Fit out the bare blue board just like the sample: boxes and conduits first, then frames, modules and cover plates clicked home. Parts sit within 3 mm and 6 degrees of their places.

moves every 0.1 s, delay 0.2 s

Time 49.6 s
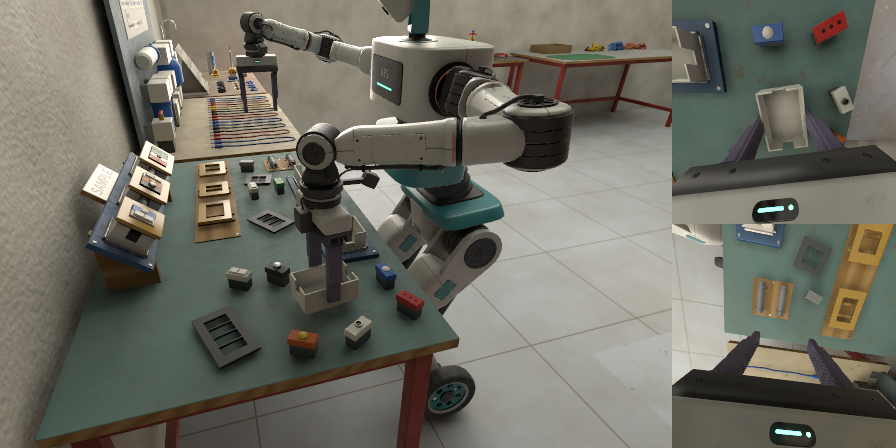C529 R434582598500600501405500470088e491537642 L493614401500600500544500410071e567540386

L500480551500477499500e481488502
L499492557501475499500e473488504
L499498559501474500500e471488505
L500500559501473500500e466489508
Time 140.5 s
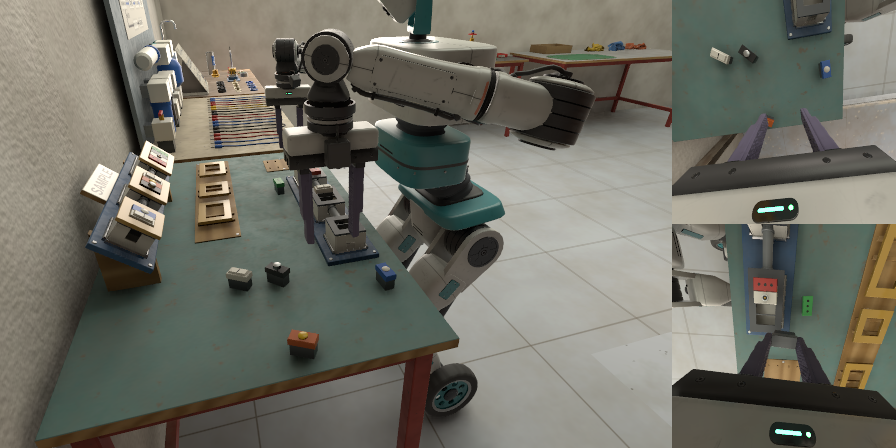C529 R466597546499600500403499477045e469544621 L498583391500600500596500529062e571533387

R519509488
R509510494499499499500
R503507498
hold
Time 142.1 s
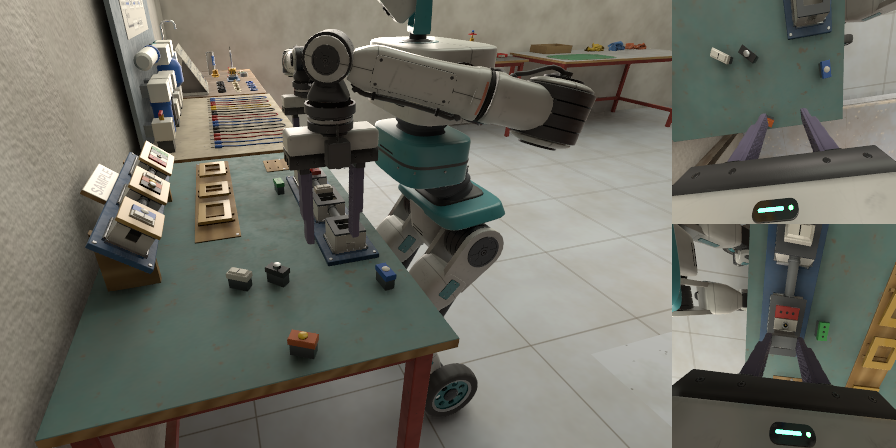C529 R477602539500600500404500471045e464546612 L498583391500600500596500529062e571533387

R500514500
R500514500
R500516500
R500516500
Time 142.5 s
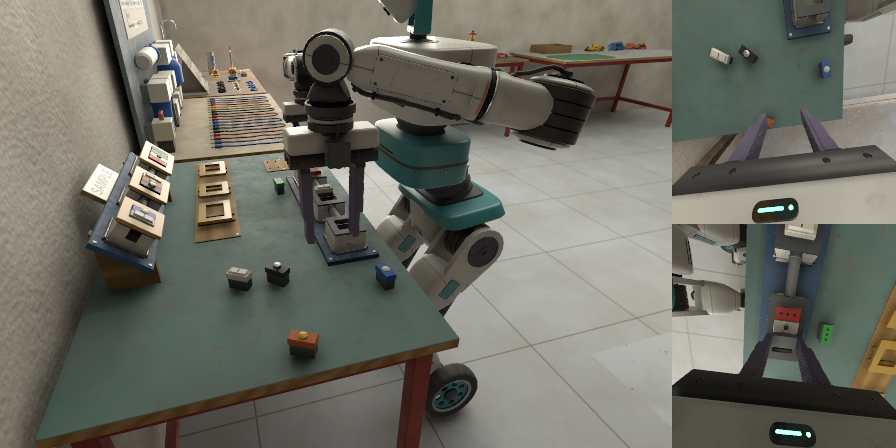C529 R477607539500600500404500471045e465549613 L498583391500600500596500529062e571533387

R500517500
R500515500
hold
hold
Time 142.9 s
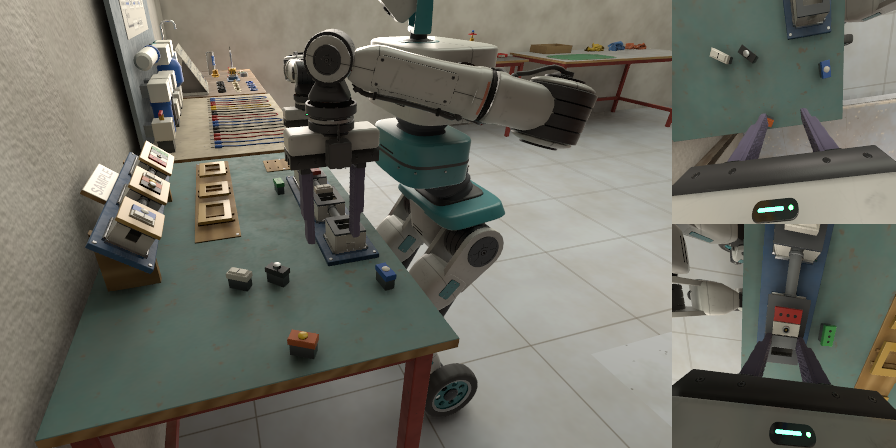C529 R477610539499600500404499471045e465551613 L498583391500600500596500529062e571533387

hold
R500506500500500499517 L496506495500503500506
R500501500e500496500 L493515489500508500500
R500500500 L488528481500515500500
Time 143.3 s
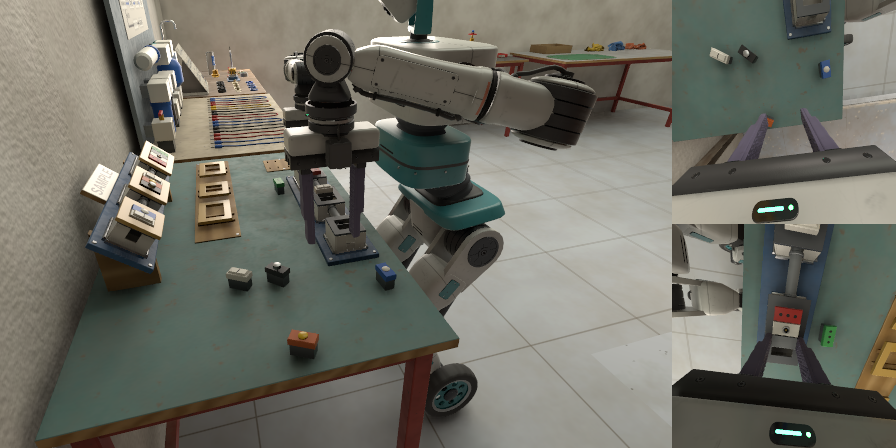C529 R477610539500600500404500471045e465551613 L498583390500600500596500528062e571533387

L484537474500520500500
L483541471500522500500
L484539472499521501500
R500499500 L487533477499518501500
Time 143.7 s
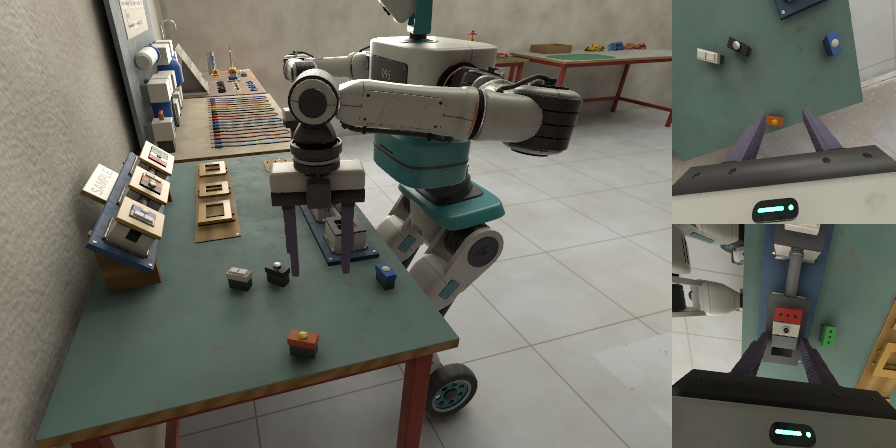C529 R477610539500600500404500471062e465550613 L492596381500600501600499504068e567535387

R500498500 L489525482499514500500e487502502
R500491500 L492517488499509500500
R498482502 L495509492500505501500
R489471512 L499505496500502501500
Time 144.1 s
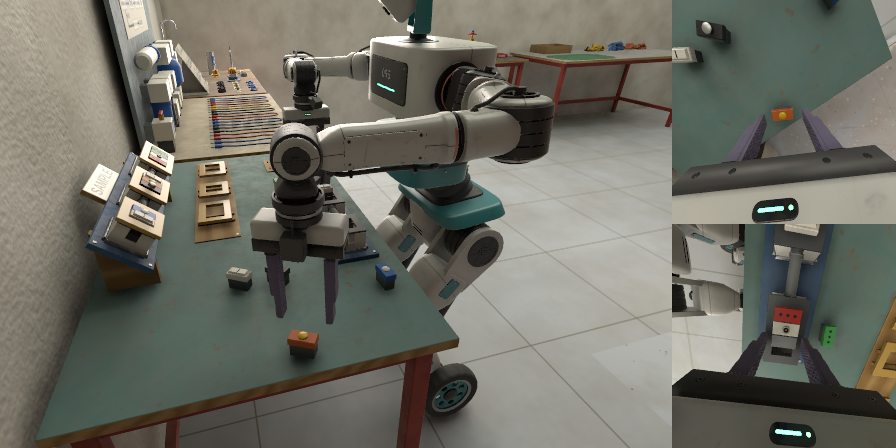C529 R477610539500600500404500471062e465549613 L487609373501600500598499481068e561538387

R477465524
R468470535 L500500501
R461479541
R458484544
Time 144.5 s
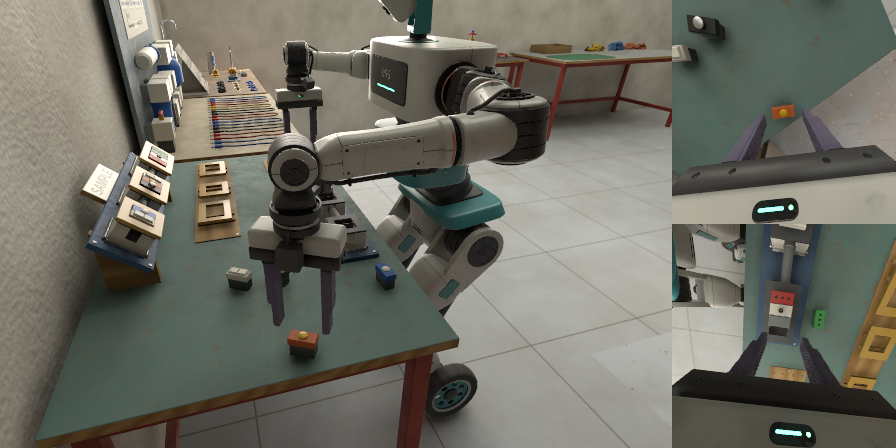C529 R470597546500600499404500471062e468544619 L486611371500600500597500477068e559538387

R458486545
R458487545
R458488545501500501500
R460488542
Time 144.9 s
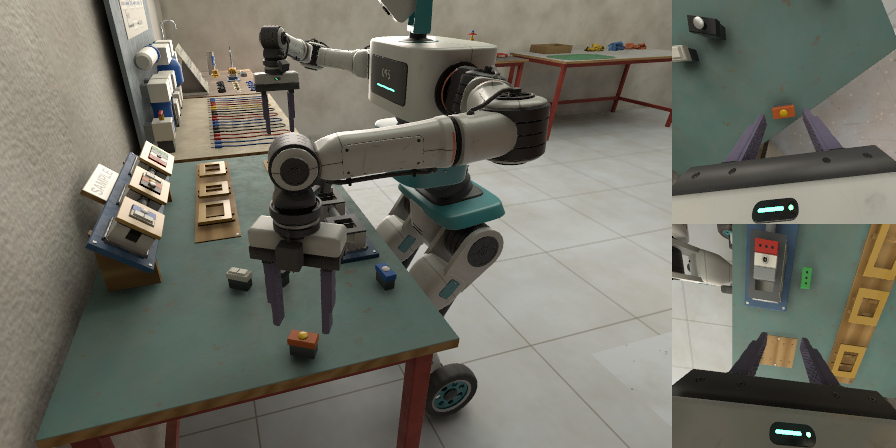C529 R452590566501600499404501471062e478543632 L486611371500600500597500477068e559538387

R464489538
R470492531
R476494524e501495500
R484495516
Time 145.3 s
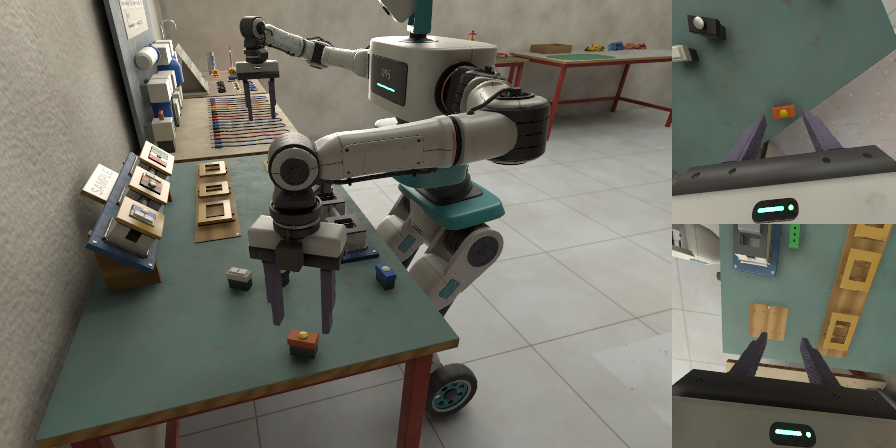C529 R436585583501600499404501471062e483542637 L486611371500600500597500477068e559538387

R490497510
hold
R499500501
hold
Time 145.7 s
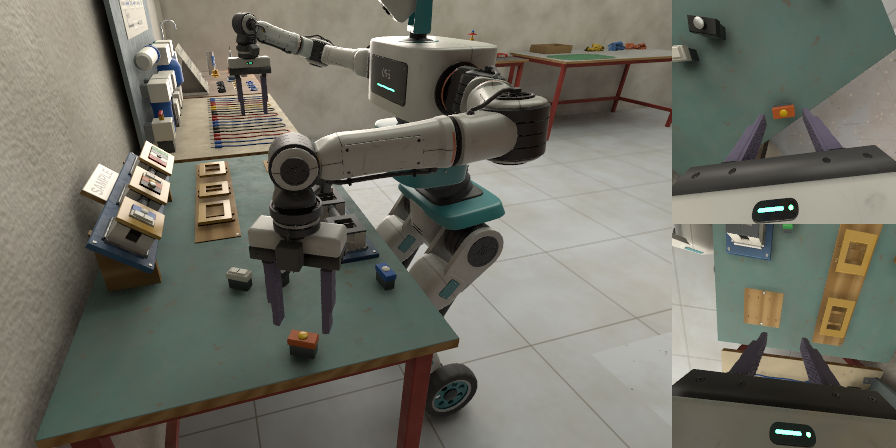C529 R430583590500600500404500471062e483541637 L486611371500600500597500477068e559538387

hold
L499505499
L499511498
L500516499
L500517499
